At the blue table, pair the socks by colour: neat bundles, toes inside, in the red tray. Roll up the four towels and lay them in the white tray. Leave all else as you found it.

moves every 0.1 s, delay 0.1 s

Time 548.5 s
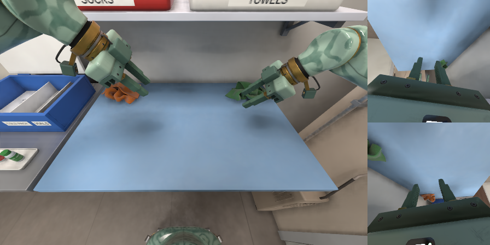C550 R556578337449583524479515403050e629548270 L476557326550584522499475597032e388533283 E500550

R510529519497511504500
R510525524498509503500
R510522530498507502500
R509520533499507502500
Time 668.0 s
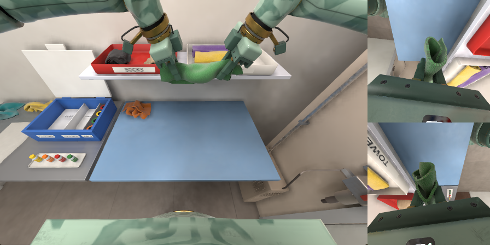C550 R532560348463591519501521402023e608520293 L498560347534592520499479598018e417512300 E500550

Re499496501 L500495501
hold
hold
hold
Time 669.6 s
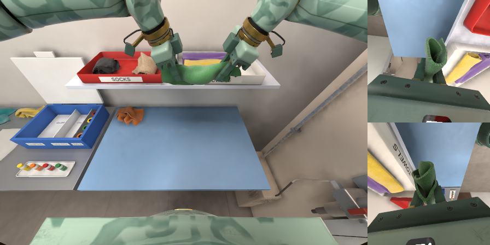C550 R532561349463591520501521402023e609522295 L498561349534592520500479598018e419514303 E500550

B520475499
B516480499
B512485500
R498498498 B508491500
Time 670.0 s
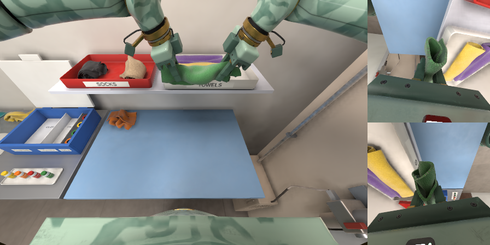C550 R532562349463591519501521402023e608522294 L498562349534592520500479598018e418514302 E500550

hold
hold
hold
hold
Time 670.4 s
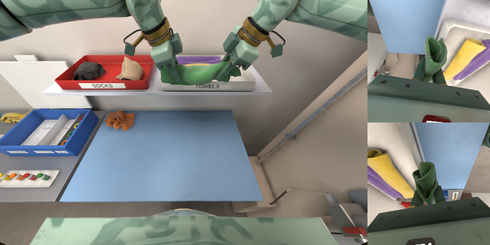C550 R532561349463591519501521402023e608522294 L498562349534592520500479598018e418514301 E500550

hold
hold
hold
R501498508 L501498507
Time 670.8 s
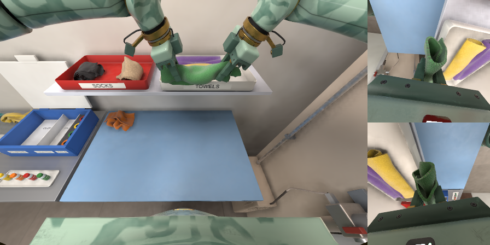C550 R532561349463591519501521402023e608522294 L498562349534592520500479598018e418514301 E500550

R503498517 L503498516
R504498521 L504498522
R503498522 L504498522
R503497521 L503497521
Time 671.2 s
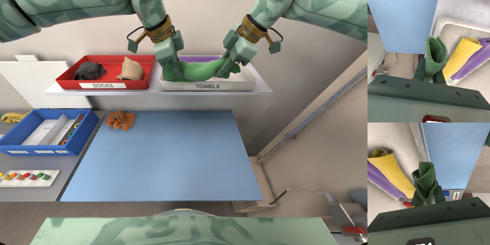C550 R533561355463591519501521402023e605522296 L499561354534592520500479598018e422514303 E500550

R503498519500500500500 L503497519500500499500
R504501518499500500500 L504501517499500499500
R504505517498500500500 L504504517498499500500
R503506516497500500500 L504506516497499500500
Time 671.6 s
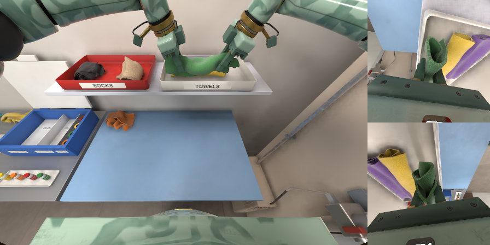C550 R534561364462591518501520402023e600522299 L501561363534592519500480598018e428516305 E500550

R503507514497500500500 L504507514497500500500
R502511509497500500500 L502511509498500500500
R501516504 L500515504498500500500
R500518501498501500500 L500518502498500500500
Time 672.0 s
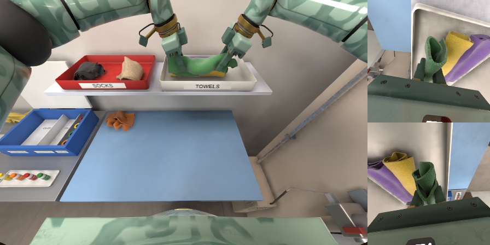C550 R535564369462592513501515401023e595524302 L502565369534593514499485599018e436519307 E500550

R500519501498501500500 L500518502498500500500
R500520502499500500500 L500521502
R500522504 L500522504
R499516509501500500500 L500517509501500500500
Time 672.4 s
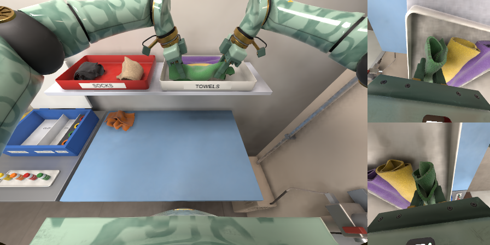C550 R536573370462592511501512401023e594528303 L502573370534593512499488599018e437524308 E500550

R500509516502500500500 L500508516502500500500
R500502520503500500500 L499503520504500500500
R500501522504500500500 L500502523505500500500
R500500524505500500500 L500501524505500500500
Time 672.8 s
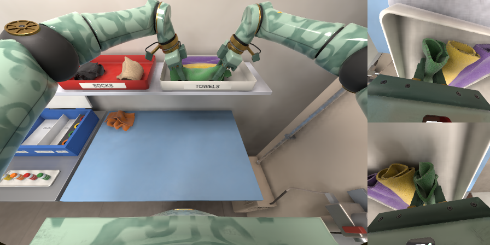C550 R536577376462592513501514401023e590531306 L502577375534593513499486599018e441528310 E500550

R500500522505501500500 L500501523505500500500
R500500514 L500501515
R500500505502500500500
L500501501
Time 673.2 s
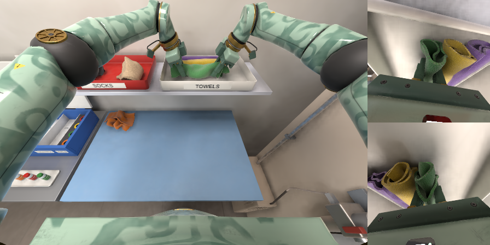C550 R535578385462591518500520402023e583532308 L502577384534592519500479598018e449530310 E500550

hold
hold
hold
R500500501
hold
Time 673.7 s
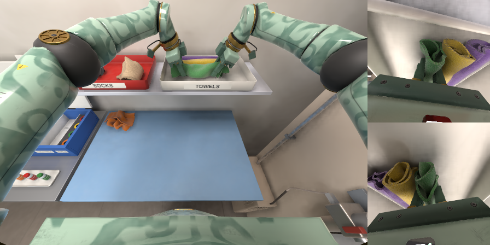C550 R536578385462591519501521402023e584532308 L502577385534592520500479598018e450530310 E500550

R500501501
hold
hold
hold
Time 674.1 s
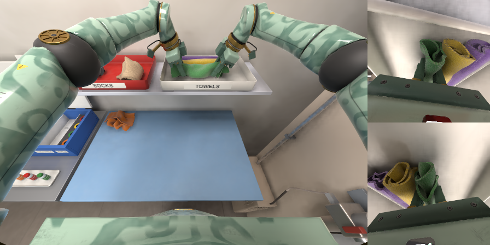C550 R536578385462591519501521402023e583533308 L502577385534592520499479598018e450530310 E500550

R500499501500500500507 L500500501500500500509
R500497501500500500514 L500498502500500500517
R499496501 L500497502
R499496501500500500507 L500496501500500500509
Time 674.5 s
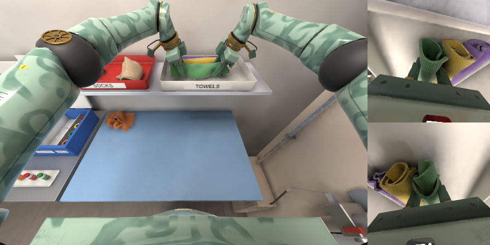C550 R536577386462591519501521402037e583532308 L502577385534592520499479598035e451530309 E500550

R500496501 L500496500
R500494500500500500506 L500494500500500500506
R500484499 L499483499
R500473497 L500472497
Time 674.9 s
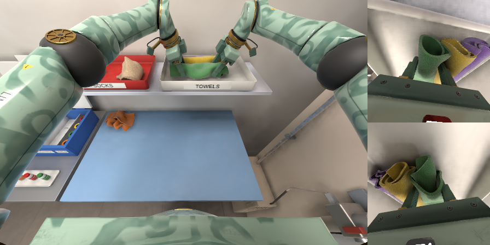C550 R536575386462591519501521402050e582532308 L502575386534592520500479598050e453530309 E500550

R500467495 L500467496
R500468495 L500469495
R500470496 L500470496
R499472496500500500497 L500472497500500500497e526493492
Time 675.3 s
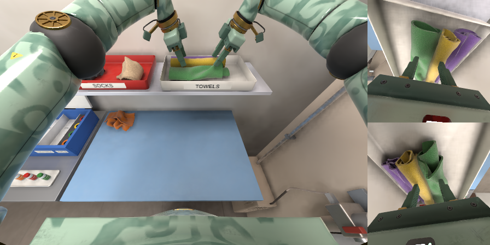C550 R536564385462590519501521402050e580525307 L502563385534592520499479598050e456524308 E500550

R500481493 L501481494e501490498
R501491489 L501491489e467486502
R500497487 L498498486e458486504
R499498487 L498499486
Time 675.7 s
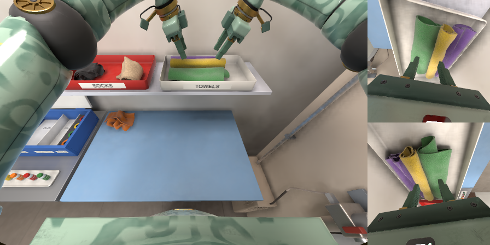C550 R536556382462590519501521402047e582521306 L502555382534592520499479598047e455520306 E500550

R500498486500500500497 L500499485500500500497
R501498480 L501497479
R500497476 L500497475
R499497483 L499498482
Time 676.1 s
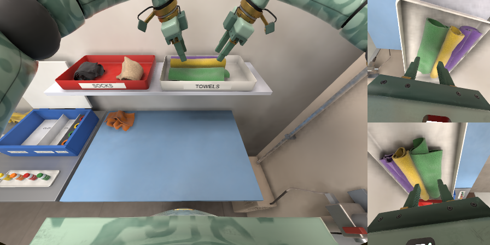C550 R536555374462591520500521402044e590520303 L502555374534592521499478598044e442516306 E500550

R499499493 L499499493499500500500
hold
hold
hold
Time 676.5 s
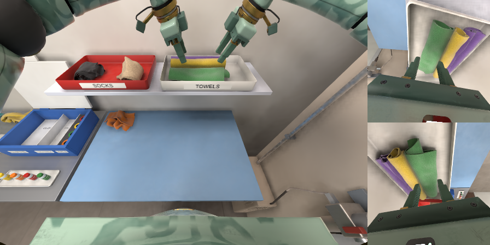C550 R536555372462591519500521402044e594520301 L502554371534592520499479598044e438514305 E500550

hold
R499498497 L500499498
hold
L500499499
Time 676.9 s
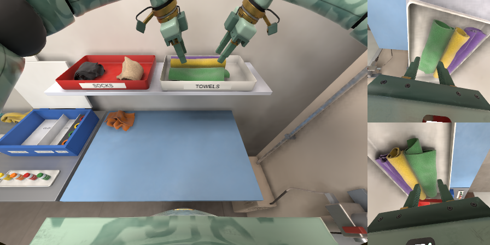C550 R535555371462591519501521402044e594520301 L502554371534592520499479598044e438514306 E500550

hold
hold
hold
R501497504499508505500
R503494509497517512500
